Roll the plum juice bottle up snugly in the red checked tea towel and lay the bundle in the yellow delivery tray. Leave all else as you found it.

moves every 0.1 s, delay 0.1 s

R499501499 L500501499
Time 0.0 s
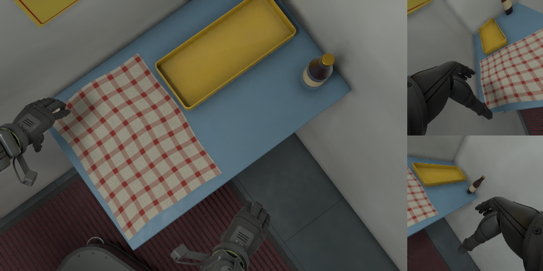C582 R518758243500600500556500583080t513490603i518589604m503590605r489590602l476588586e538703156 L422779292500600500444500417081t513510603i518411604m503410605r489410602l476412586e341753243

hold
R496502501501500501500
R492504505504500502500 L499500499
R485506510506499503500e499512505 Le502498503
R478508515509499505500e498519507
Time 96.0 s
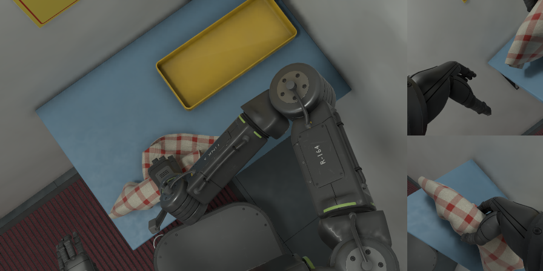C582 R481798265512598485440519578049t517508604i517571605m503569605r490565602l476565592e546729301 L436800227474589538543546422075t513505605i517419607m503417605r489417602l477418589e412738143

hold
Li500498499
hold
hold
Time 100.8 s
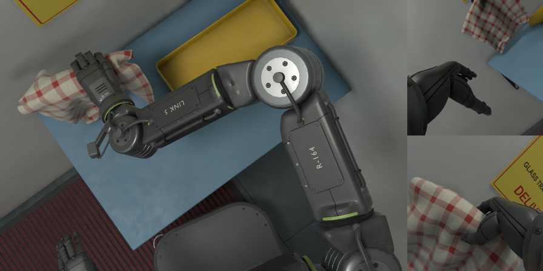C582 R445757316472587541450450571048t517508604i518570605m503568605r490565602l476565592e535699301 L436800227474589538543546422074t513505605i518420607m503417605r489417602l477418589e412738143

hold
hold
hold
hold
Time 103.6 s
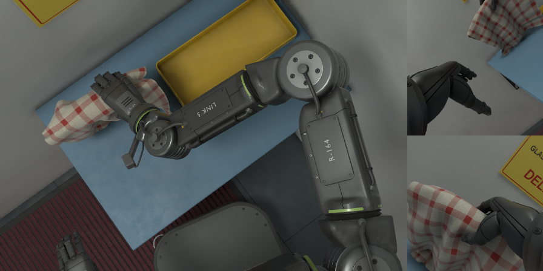C582 R454771305460589523441456567049t516508604i517571605m503568605r490565602l476565592e547708305 L436800227474589538543546422074t513505605i518420607m503417605r489417602l477418589e412738143

R524523467496500498500e505511500
R524525467496500498500e503513499
R523526468496500497500e503514499
R522527469496500497500e501515498
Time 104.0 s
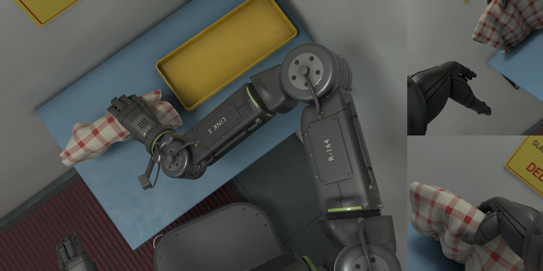C582 R462778294463591519439460569048t516508604i517571605m503568605r490565602l476565592e548714305 L436800227474589538543546422074t513505605i518420607m503417605r489417602l477418589e412738143

R522529469e502518498
R522529470497500498500e505525496
R522529469496500498500e514535494
R522530470496500497500e521543491
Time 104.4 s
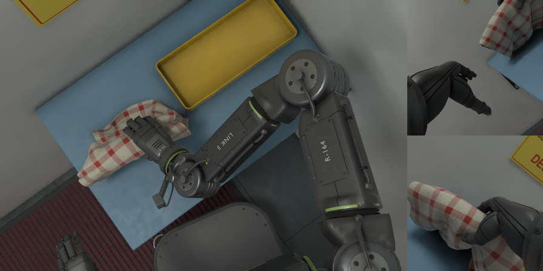C582 R468786286465592517439464570048t516508604i517571605m503568605r490565602l476565592e549719304 L436800227474589538543546422074t513505605i518420607m503417605r489417602l477418589e412738143

R522529470496500497500e525546488
R521529470496500498500e527547484
R521529470496500498500e528546481
R521529471496500498500e528543478
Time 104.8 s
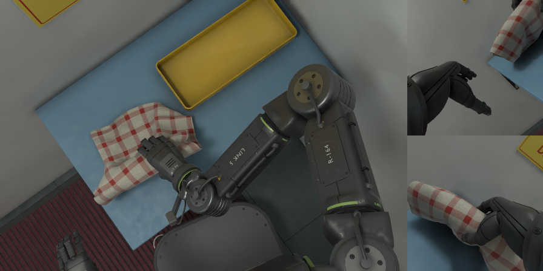C582 R475797275468594512437469572048t516508604i517571605m503568605r490565602l476565592e558739298 L436800227474589538543546422074t513505605i518419607m503417605r489417602l477418589e412738143

R519525474e526537479
R516520479498500499500e522529481 Li500498499
R510513486e515517488 Li500498499
Li500497499
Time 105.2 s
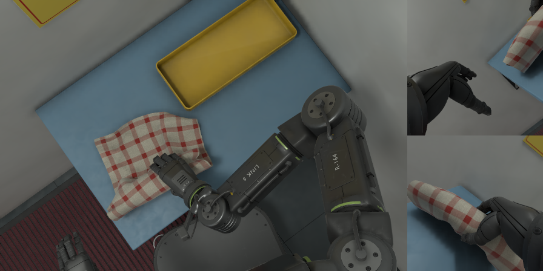C582 R481805267470595510437473573048t516508604i517571605m503568605r490565602l476565592e565750292 L436800227474589538543546422074t513505605i518420607m503417605r489417602l477418589e412738143

hold
hold
hold
hold
hold
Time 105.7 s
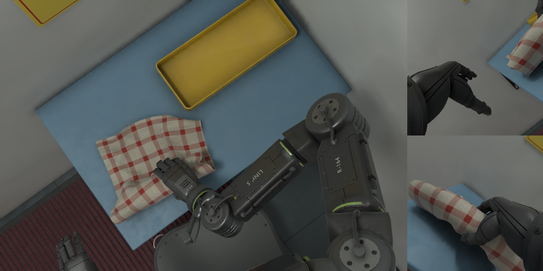C582 R481806266470595509437473573048t516508604i517571605m503568605r490565602l476565592e566751291 L436800227474589538543546422074t513505605i518420607m503417605r489417602l477418589e412738143

hold
R502502499498502499500e502501499
R502505498495504498500e503504496
R503509498492508496500
R503512498489510494500
R500514502485510492500
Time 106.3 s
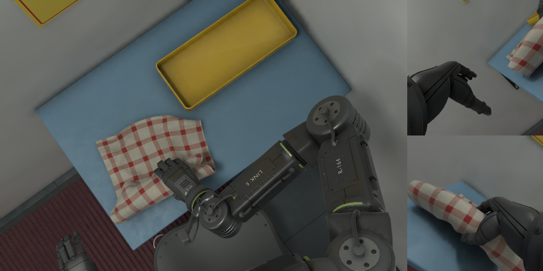C582 R482808266473596506440479577048t516508604i517571605m503568605r490565602l476565592e566753289 L436800227474589538543546422074t513505605i518420607m503417605r489417602l477418589e412738143

R497515506482508490500
R495515509481506490500
R495513510482504491500
R496511508485502493500
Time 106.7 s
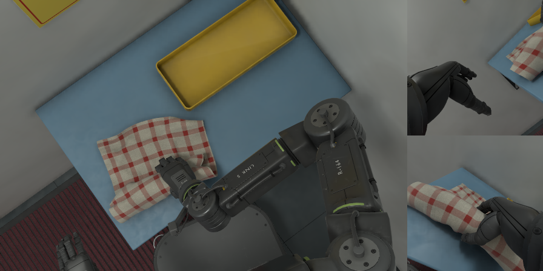C582 R481813267483598492445498584048t516508604i517571605m503568605r490565602l476565592e565753289 L436800227474589538543546422074t513505605i518420607m503417605r489417602l477418589e412738143

R497508506488501495500e494490508
hold
hold
hold
